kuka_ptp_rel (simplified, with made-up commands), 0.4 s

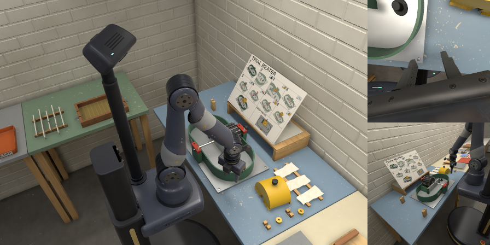R joints 16 17 126 4 36 -42, 315 -63 117, 4 3 -100, 39 -92 -1, 48. Torso joints 533. Base. Camera -169 -756 1212, 28 69 -67, 90 -44 -7

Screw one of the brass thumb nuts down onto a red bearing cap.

PTP_REL {A1 15.54, A2 12.42, A3 -12.98, A4 -1.56, A5 2.05, A6 -26.49}
